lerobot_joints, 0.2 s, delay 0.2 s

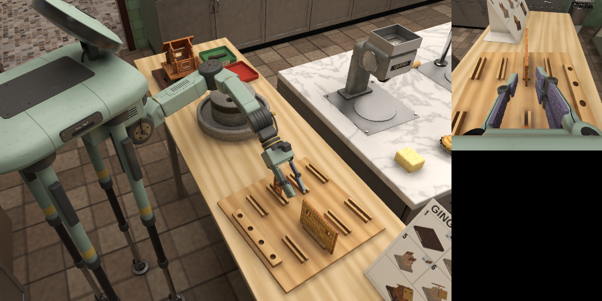R joints 4 98 83 112 93 40 -16, 396 -587 133, -22 -79 -58, -96 27 0, 33. Torso joints 619. Base. Camera -289 -984 1045, 51 52 -69, 68 -73 -5
{"j1.pos": 3.5, "j2.pos": 98.4, "j3.pos": 82.5, "j4.pos": 111.8, "j5.pos": 92.5, "j6.pos": 40.1, "j7.pos": -16.3, "grip.pos": 28, "t1.pos": 619.4, "forward.pos": 0.0, "left.pos": 0.0, "turn_left.pos": 0.0}

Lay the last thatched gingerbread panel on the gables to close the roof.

{"j1.pos": 7.1, "j2.pos": 97.6, "j3.pos": 84.8, "j4.pos": 109.0, "j5.pos": 95.2, "j6.pos": 38.9, "j7.pos": -17.5, "grip.pos": 28, "t1.pos": 619.4, "forward.pos": 0.1, "left.pos": -0.2, "turn_left.pos": 0.0}
